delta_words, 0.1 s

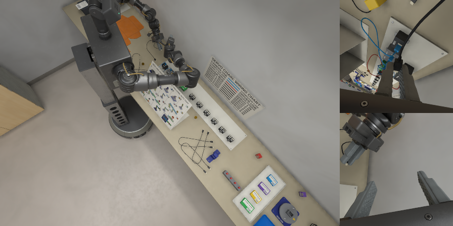R 67 1142 1006, 5 46 89, 30 -85 43, 72. L -3 1332 1081, 29 76 -58, 64 29 71, 12. Base. Camera 2284, 6 94 32, 100 -6 0

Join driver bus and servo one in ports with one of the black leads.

R left 2 down 2 away 3 L right 2 up 23 away 1 tipnear 6 ccw 7 tipleft 2 close 12 B500500500
